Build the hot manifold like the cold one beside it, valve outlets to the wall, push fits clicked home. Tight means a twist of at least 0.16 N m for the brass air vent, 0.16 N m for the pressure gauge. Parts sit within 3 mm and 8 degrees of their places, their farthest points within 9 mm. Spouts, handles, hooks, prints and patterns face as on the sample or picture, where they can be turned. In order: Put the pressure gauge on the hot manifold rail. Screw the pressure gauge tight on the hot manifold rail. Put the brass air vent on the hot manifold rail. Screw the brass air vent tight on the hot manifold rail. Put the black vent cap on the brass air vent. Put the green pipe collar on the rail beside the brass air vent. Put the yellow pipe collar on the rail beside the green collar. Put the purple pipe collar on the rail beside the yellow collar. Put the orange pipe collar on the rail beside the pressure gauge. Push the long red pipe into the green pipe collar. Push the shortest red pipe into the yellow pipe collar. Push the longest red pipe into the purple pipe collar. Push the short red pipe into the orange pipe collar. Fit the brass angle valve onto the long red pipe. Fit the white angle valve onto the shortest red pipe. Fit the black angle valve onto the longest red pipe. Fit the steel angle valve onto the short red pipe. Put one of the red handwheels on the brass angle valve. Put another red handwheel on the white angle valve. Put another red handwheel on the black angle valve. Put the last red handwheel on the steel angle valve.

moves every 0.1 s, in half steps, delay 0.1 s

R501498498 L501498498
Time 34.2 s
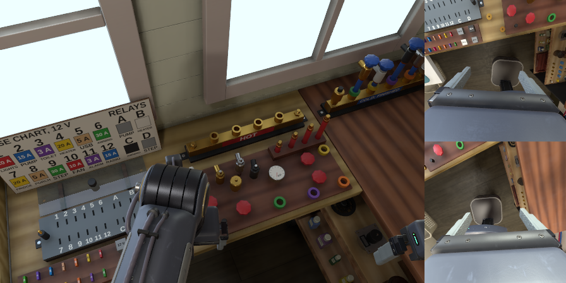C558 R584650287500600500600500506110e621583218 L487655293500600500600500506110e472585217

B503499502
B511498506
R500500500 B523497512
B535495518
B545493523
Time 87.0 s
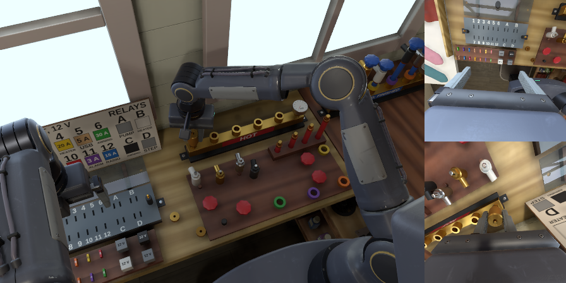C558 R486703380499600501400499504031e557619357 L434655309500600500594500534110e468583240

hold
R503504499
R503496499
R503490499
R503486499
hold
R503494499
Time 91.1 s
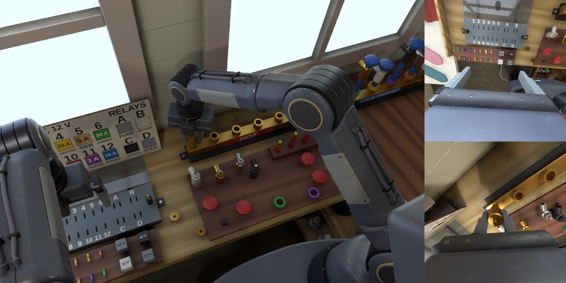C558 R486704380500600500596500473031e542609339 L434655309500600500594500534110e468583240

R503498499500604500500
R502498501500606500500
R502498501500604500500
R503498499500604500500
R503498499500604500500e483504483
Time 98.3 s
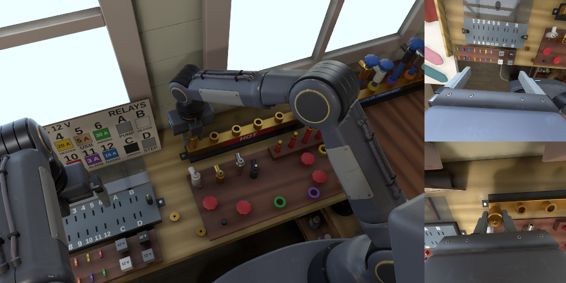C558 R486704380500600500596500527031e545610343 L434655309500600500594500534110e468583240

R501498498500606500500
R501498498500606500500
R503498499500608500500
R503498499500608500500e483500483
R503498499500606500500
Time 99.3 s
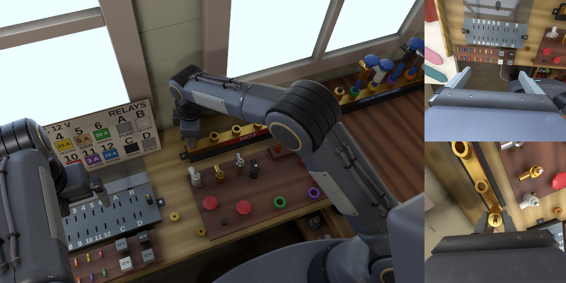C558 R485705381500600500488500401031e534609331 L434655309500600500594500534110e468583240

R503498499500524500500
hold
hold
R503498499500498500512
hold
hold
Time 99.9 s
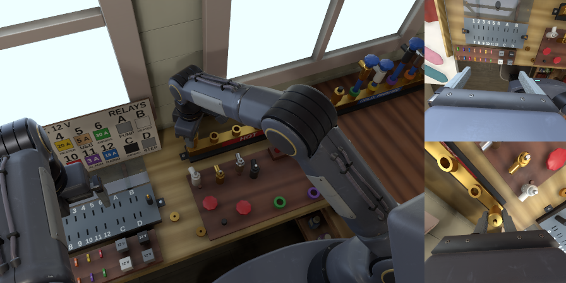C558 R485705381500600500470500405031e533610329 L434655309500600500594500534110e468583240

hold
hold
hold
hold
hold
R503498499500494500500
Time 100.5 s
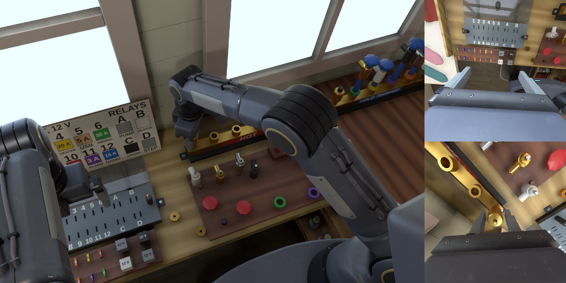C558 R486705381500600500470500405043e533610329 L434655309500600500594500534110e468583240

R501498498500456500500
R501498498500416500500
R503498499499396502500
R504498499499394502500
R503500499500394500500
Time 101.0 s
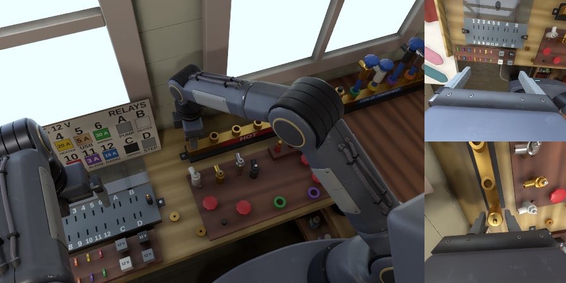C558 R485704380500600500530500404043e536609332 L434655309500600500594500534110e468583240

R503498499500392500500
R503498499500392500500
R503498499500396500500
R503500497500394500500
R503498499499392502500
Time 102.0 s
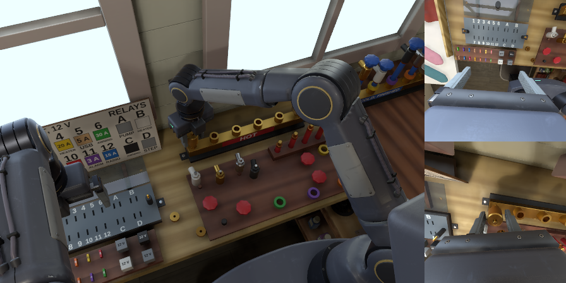C558 R486704380500600500576500565043e546611345 L434655309500600500594500534110e468583240

R503500499500394500500
R502500501500392500500
R503498499500394500500
R503498499500394500500
R503500499500392500500
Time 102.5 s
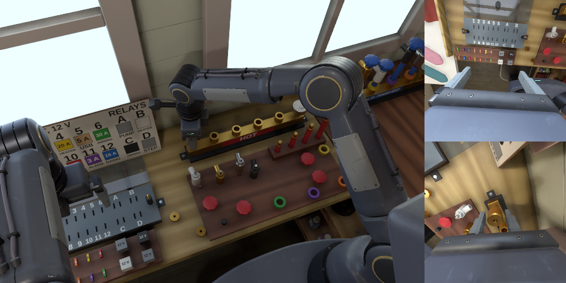C558 R486704381501600500487500599043e551614350 L434655309500600500594500534110e468583240

R502500501500396500500
R502498501500396500500e517522523
R503498499500394500500
R501498498500392500500
R501498498500392500500
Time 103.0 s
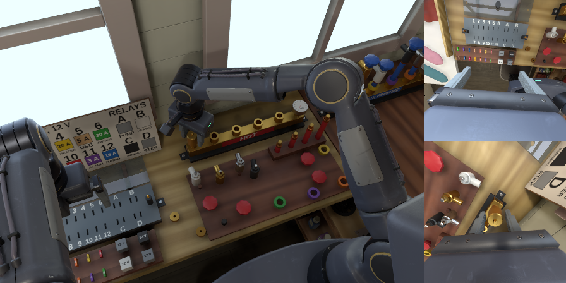C558 R486704381500600501410500544043e555619356 L434655309500600500594500534110e468583240

R503500499499400502500
R503500499499436502500
R503498499500478500500
hold
R501498498
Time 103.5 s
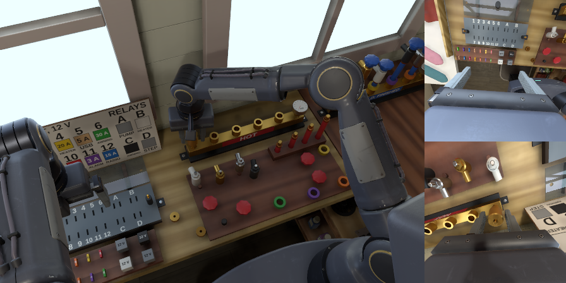C558 R486704381500600500401500487043e557621359 L434655309500600500594500534110e468583240

R503498499500500500476
hold
hold
hold
hold
hold
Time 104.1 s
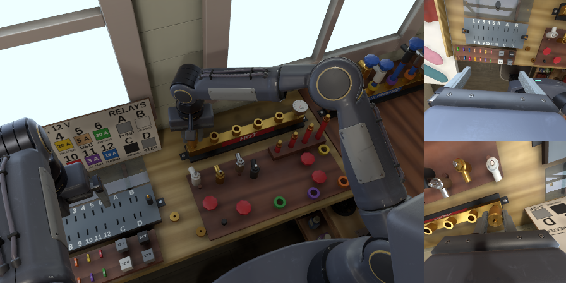C558 R486704381500600500401500487031e557621359 L434655309500600500594500534110e468583240

R503498499500508500500
R503500499500544500500
R503500499500584500500
R503500499500604500500
R503500499500608500500
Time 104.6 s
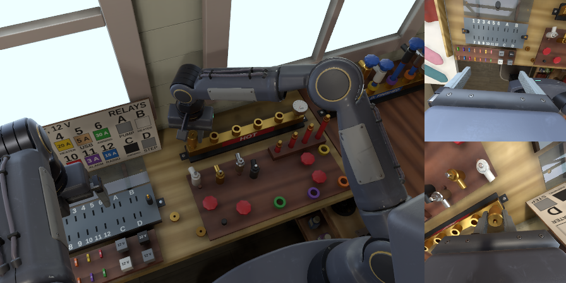C558 R486704381500600500402500519031e556620357 L434655309500600500594500534110e468583240

R503500499500608500500
R503500499500606500500
R503500499500606500500
R503500499500606500500
R503500499500608500500
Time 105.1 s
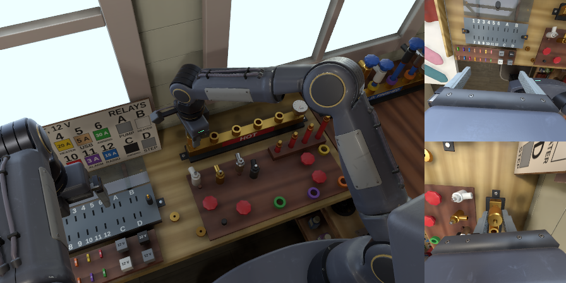C558 R486705381500600500461500592031e552616352 L434655309500600500594500534110e468583240

R503500499500610500500e486492486
R503500499500608500500
R503500499500606500500
R503500499500608500500
R503500499500608500500
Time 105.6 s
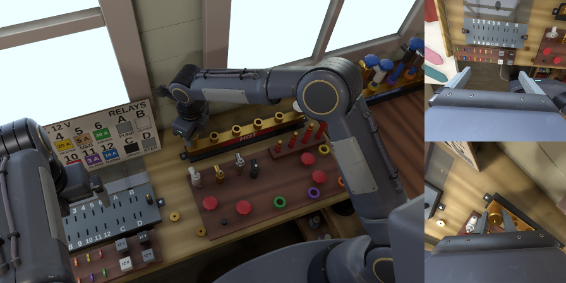C558 R486705380500600500556500583031e549612348 L434655309500600500594500534110e468583240

R501500498500608500500
R501500498500606500500
R501500498500608500500
R501500498500608500500
R501500498500608500500
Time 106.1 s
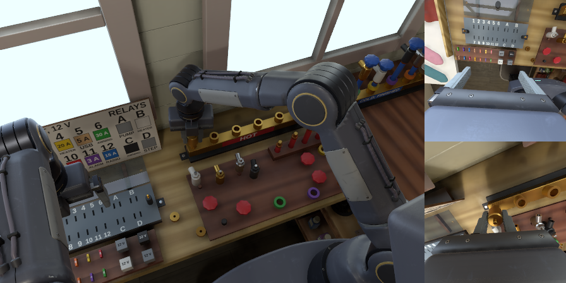C558 R486705380500600500600500499031e543610341 L434655309500600500594500534110e468583240

R503500499500606500500
R503500499500604500500
R503500499500606500500
R503500499500608500500
R503500499500606500500
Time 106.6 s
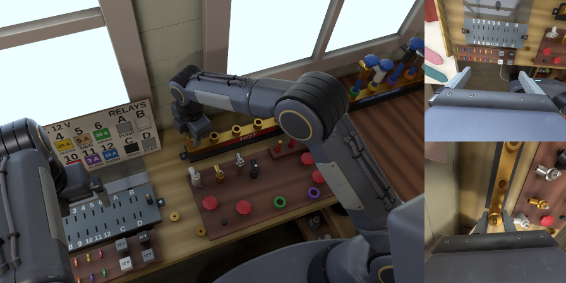C558 R486705380500600500554500416031e538609335 L434655309500600500594500534110e468583240

R503500499500606500500
R503500499500602500500
R503500499500562500500
hold
R501500498500504500500
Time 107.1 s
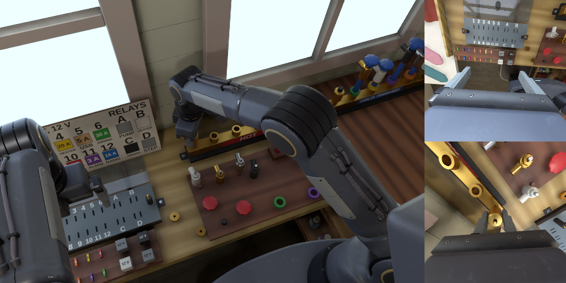C558 R486705381500600500471500404031e532610329 L434655309500600500594500534110e468583240

hold
hold
R503500499500498500512
hold
hold
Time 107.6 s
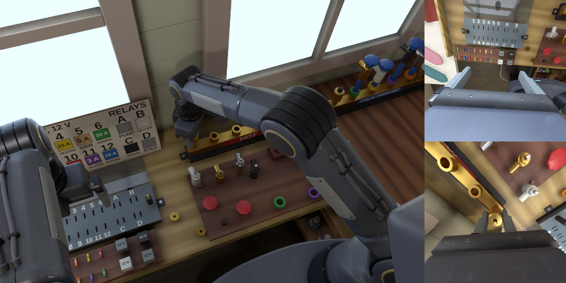C558 R486705381500600500470500405031e532610329 L434655309500600500594500534110e468583240

hold
R502498501
hold
R503498499500494500500
R503498499500456500500
R503498499499416502500
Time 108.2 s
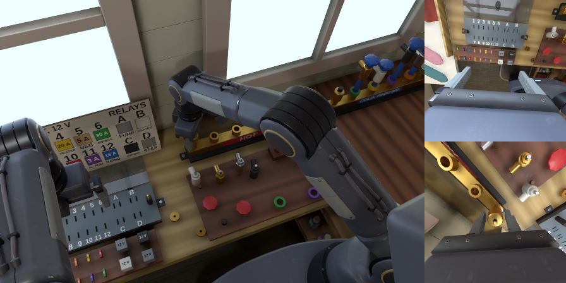C558 R485705381500600500472500404043e532610329 L434655309500600500594500534110e468583240

R501498498499398502500
R503498499500394500500
R503498499500396500500
R503498499500394500500
R503498499500392500500e527502531
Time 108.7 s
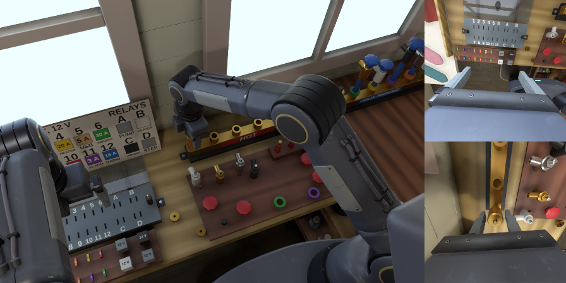C558 R485705380500600500556500417043e538609335 L434655309500600500594500534110e468583240

R503498497499394502500
R503498499499392502500
R503498499500394500500
R503498499500392500500
R504498499500392500500
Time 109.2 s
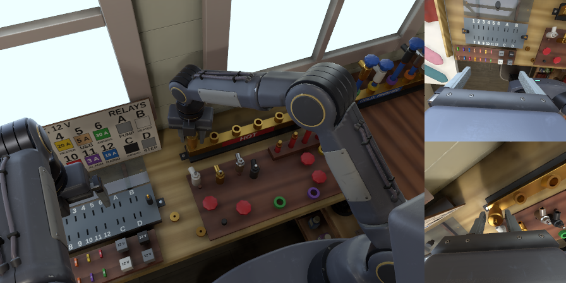C558 R486705380500600500600500501043e544610342 L434655309500600500594500534110e468583240

R504500499500394500500
R503500499500392500500
R503500499500394500500
R503498499500392500500
R503498499500394500500
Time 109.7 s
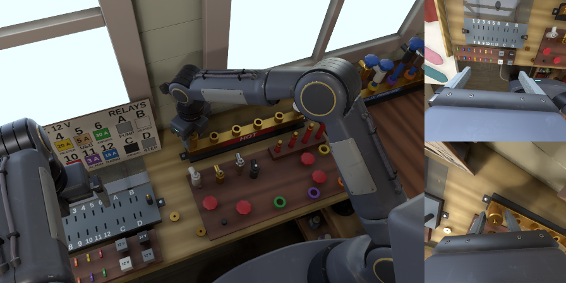C558 R486705381500600500554500584043e549613348 L434655309500600500594500534110e468583240

R503498499500394500500
R503498499500392500500
R503500499500392500500
R502500501500392500500
R501498498500392500500
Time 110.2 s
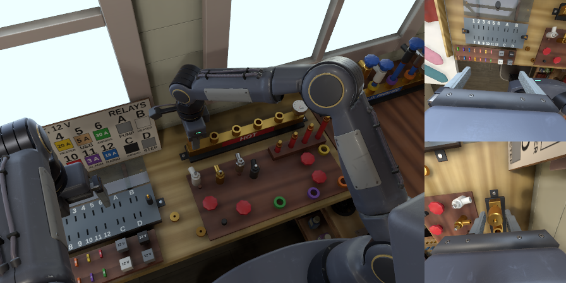C558 R486705381501600500459500591043e553616353 L434655309500600500594500534110e468583240

R503498499500394500500
R503498499499392502500
R502500501499392502500
R501500498500402500500
R501498498500438500500
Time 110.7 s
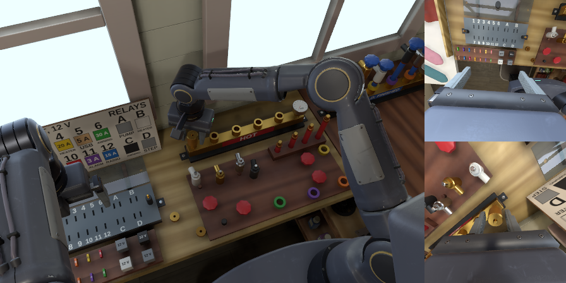C558 R486705381500600500401500516043e556620358 L434655309500600500594500534110e468583240

R503498499500476500500
hold
hold
R501498498500502500476
hold
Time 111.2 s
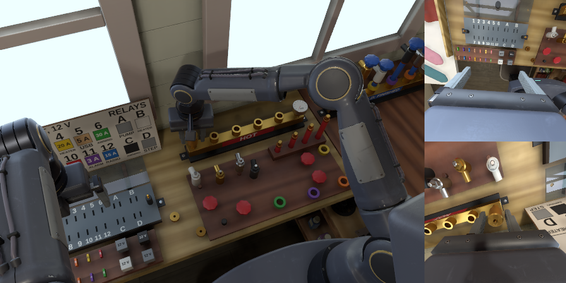C558 R486705381500600500401500487043e557621359 L434655309500600500594500534110e468583240

hold
hold
hold
R502498501
R502498501502506501500
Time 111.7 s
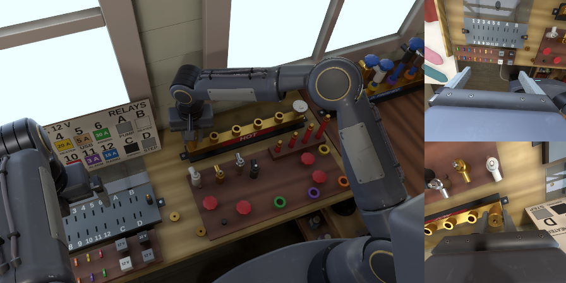C558 R486705381501600500401501488031e557621358 L434655309500600500594500534110e468583240

R502498501502544501500e501498498
R502498501500584500500
R503498499500604500500
R503498499502606501500
R503498499502608501500
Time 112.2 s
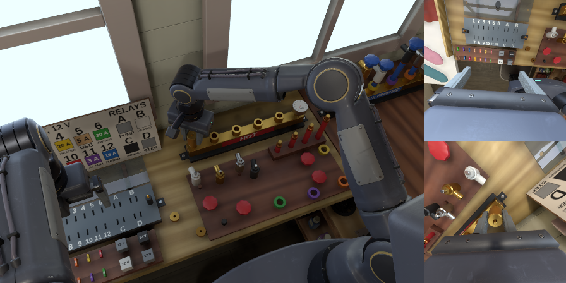C558 R486705381500600500412500547031e555620357 L434655309500600500594500534110e468583240

R503498499500606500500
R503498499500606500500
R503498499502606501500
R503498499500606500500
R503498499500604500500
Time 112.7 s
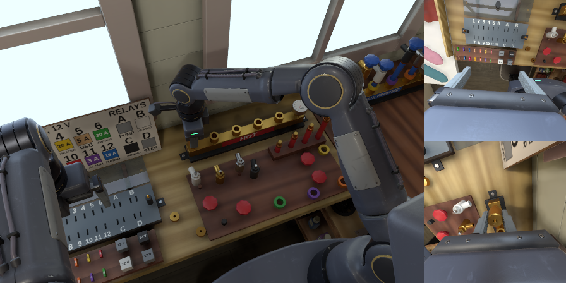C558 R486705380500600500491500600031e552615352 L434655309500600500594500534110e468583240

R503498499501606498500
R503498499500608500500
R503498499500608500500
R503498499501606498500
R503498499500606500500
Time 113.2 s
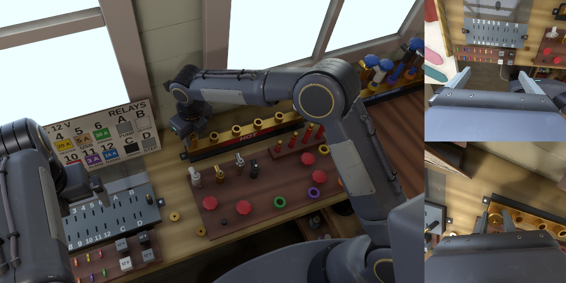C558 R486705380500600500578500562031e547612346 L434655309500600500594500534110e468583240

R503498499500606500500
R501498498501608498500
R501498498500606500500
R501498498500606500500e483500483
R501500498500606500500
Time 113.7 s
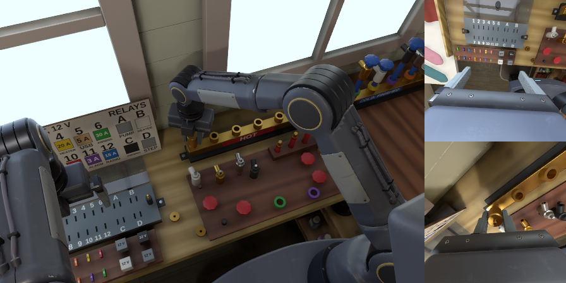C558 R486705380500600500595500469031e542610340 L434655309500600500594500534110e468583240

R501500498500606500500
R501498498500608500500
R501498498500606500500
R501498498500606500500
R501498498500606500500
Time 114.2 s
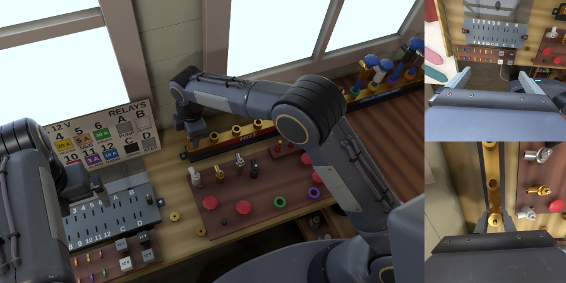C558 R486705380500600500527500404031e537609334 L434655309500600500594500534110e468583240

R500498500500600500500
R500498500500562500500
R500498500500524500500
L503498499
hold
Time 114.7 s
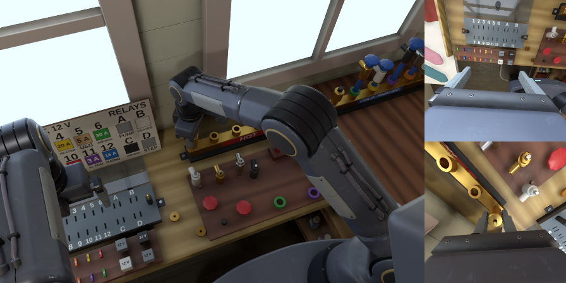C558 R486705381500600500469500405031e533610329 L434655309500600500594500534110e468583240

R501498498500498500512
hold
hold
hold
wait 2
R504500499500492500500
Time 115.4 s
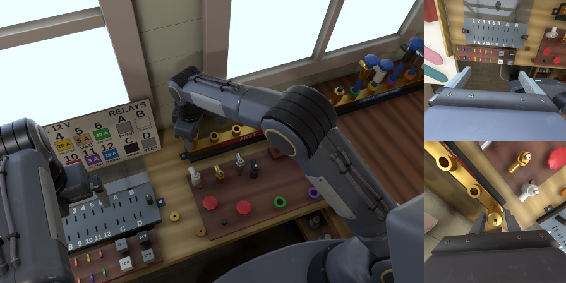C558 R485705380500600500469500405043e533610329 L434655309500600500594500534110e468583240

R504500499500456500500
R503498499500416500500
R503498499500396500500
R503498499499394502500
R503498499500394500500
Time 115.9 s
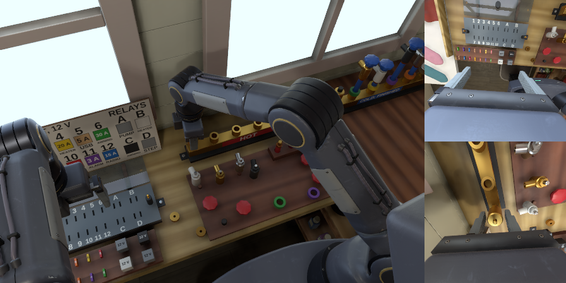C558 R485705380500600500530500405043e536610332 L434655309500600500594500534110e468583240

R503498499500394500500
R503498499500392500500
R504498499500392500500
R503498497500394500500
R503500499498394499500
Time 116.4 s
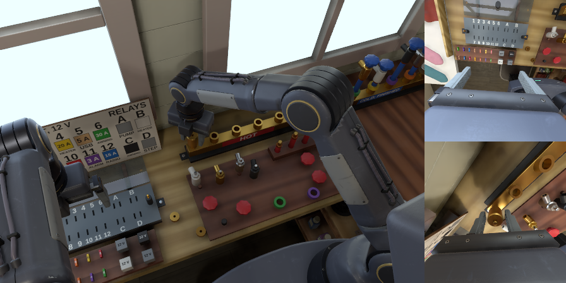C558 R486705380500600500596500473043e542610339 L434655309500600500594500534110e468583240

R503500499500396500500
R503498499500394500500
R503496499500392500500
R504498499500392500500
R503500499500394500500
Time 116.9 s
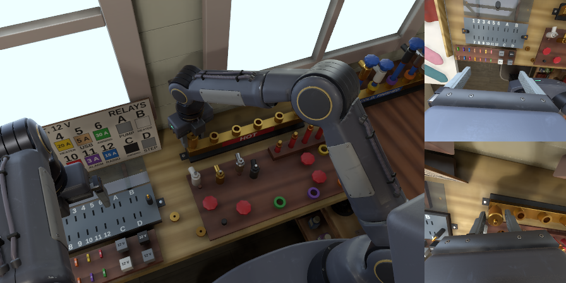C558 R486705380500600500576500565043e546612345 L434655309500600500594500534110e468583240

R503498499500394500500
R503498499500392500500
R502500501500392500500
R502500501500392500500
R503498499500394500500
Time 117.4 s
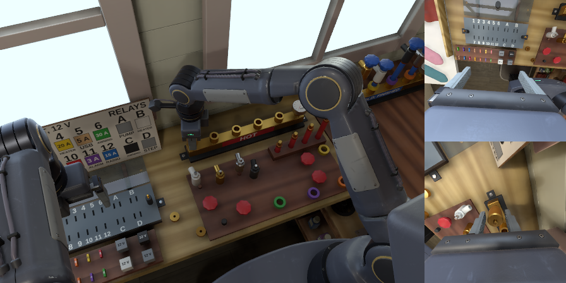C558 R486705381501600500488500599043e551614351 L434655309500600500594500534110e468583240

R503498499500392500500e518520526
R503500499500392500500
R502500501500392500500
R501498498500394500500
R501498498500392500500
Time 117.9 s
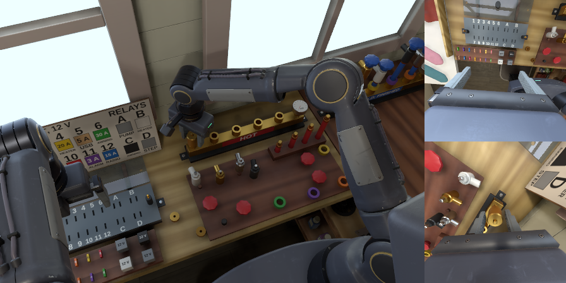C558 R486705381500600500410500544043e555619356 L434655309500600500594500534110e468583240

R503498499500402500500
R503498499499438502500
hold
R501498498500496500500
R501498498
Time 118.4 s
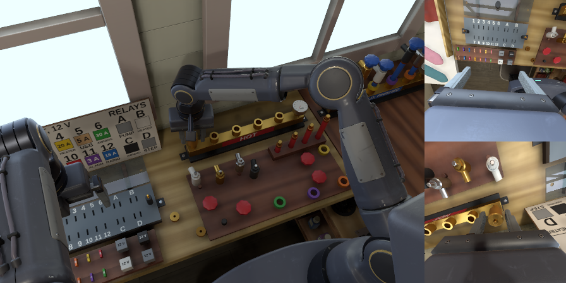C558 R486705381500600500401500487043e557622359 L434655309500600500594500534110e468583240

hold
R503498499500502500494
hold
hold
hold
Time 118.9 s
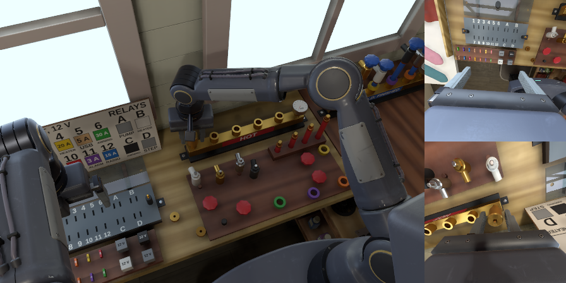C558 R486705381500600500401500488037e557622359 L434655309500600500594500534110e468583240

R503500499500500500494
hold
R503500499500500500494
hold
R503500499500506500500
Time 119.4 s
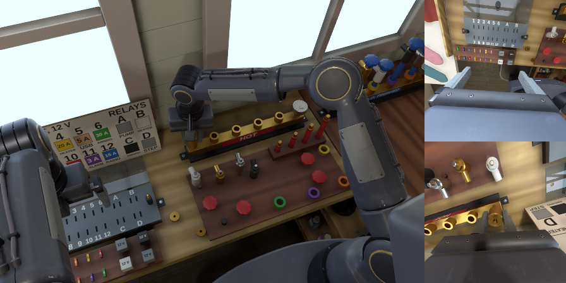C558 R486705381500600500401500488031e557622359 L434655309500600500594500534110e468583240

R503500499500544500500
R503500499500584500500
R503500499500604500500
R503500499500608500500
R503500499500606500500
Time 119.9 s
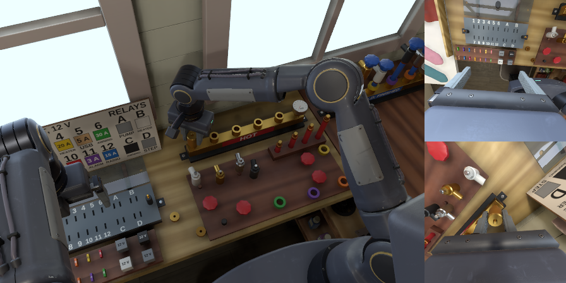C558 R486705381500600500411500546031e555619357 L434655309500600500594500534110e468583240

R503500499500608500500
R503500499500606500500
R503500499500606500500
R503500499500606500500e488492487
R503500499500608500500
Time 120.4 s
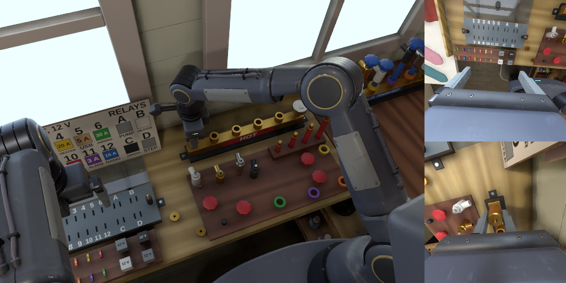C558 R486705381500600500490500599031e552615352 L434655309500600500594500534110e468583240

R503500499500608500500
R503500499500608500500
R501500498500606500500
R501500498500608500500
R501500498500606500500
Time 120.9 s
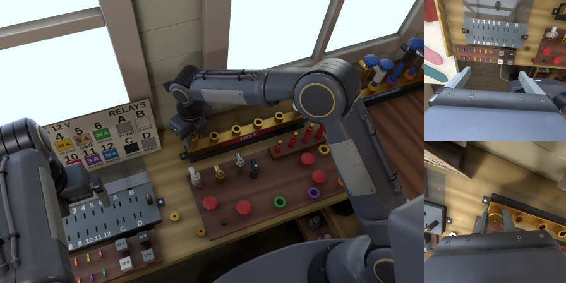C558 R486705380500600500578500563031e548612347 L434655309500600500594500534110e468583240

R501500498500606500500
R503500499500606500500
R501500498500608500500
R501500498500608500500
R501500498500606500500
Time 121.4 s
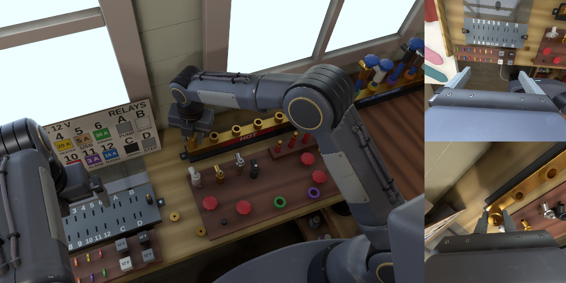C558 R486705380500600500595500470031e542610340 L434655309500600500594500534110e468583240

R503500499500608500500
R503500499500606500500
R503500499500606500500
R503500499500606500500
R503500499500608500500
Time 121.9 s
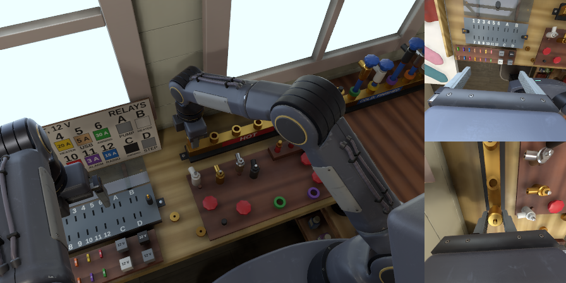C558 R486705380500600500527500404031e537609333 L434655309500600500594500534110e468583240

R503500499500602500500
R503500499500566500500
hold
hold
R503500499500504500500
